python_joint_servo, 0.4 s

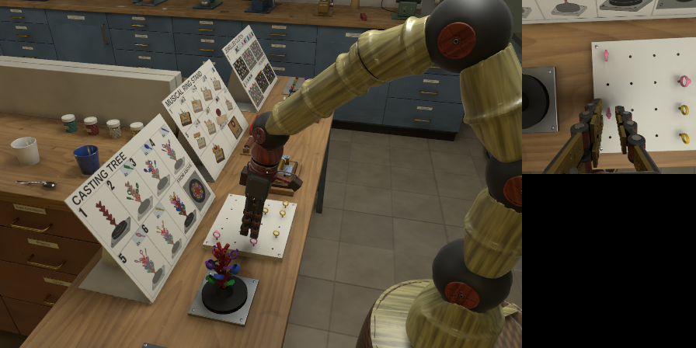R joints 23 -6 32 107 7 38 -28, 486 -173 920, 16 1 -99, 0 -100 -1, 19. Torso joints 111. Base. Camera 281 589 1594, 19 -81 -55, -97 -23 0
arm.servo_j([0.405, -0.104, 0.556, 1.872, 0.118, 0.667, -0.488])
arm.gripper.move(0.019)
torso.move(0.111)
base.move(0.000, 0.000, 0.000)

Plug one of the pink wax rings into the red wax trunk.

arm.servo_j([0.400, -0.098, 0.565, 1.874, 0.106, 0.645, -0.473])
